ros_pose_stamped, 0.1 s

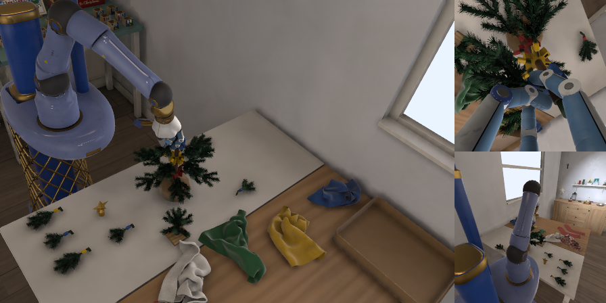R 463 209 283, -9 23 -97, -30 92 25, 10, tips 0 19 120, 9 2 147, -10 2 147. Base. Camera 1255 -392 1211, -48 55 -68, 66 74 13
pose: {position: {x: 0.4626, y: 0.2086, z: 0.2829}, orientation: {x: 0.155, y: -0.980, z: -0.122, w: 0.024}}
gripper: {position: 0.0099}
thumb: {thumb_x: 0.0000, thumb_y: 0.0192, thumb_z: 0.1203}
index: {index_x: 0.0089, index_y: 0.0022, index_z: 0.1469}
middle: {middle_x: -0.0101, middle_y: 0.0024, middle_z: 0.1469}
base: {forward: 0.0000, left: 0.0000, turn_left: 0.000}

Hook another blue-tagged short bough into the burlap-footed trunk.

pose: {position: {x: 0.4626, y: 0.2086, z: 0.2827}, orientation: {x: 0.155, y: -0.980, z: -0.122, w: 0.024}}
gripper: {position: 0.0091}
thumb: {thumb_x: 0.0000, thumb_y: 0.0202, thumb_z: 0.1173}
index: {index_x: 0.0179, index_y: 0.0072, index_z: 0.1469}
middle: {middle_x: -0.0171, middle_y: 0.0064, middle_z: 0.1469}
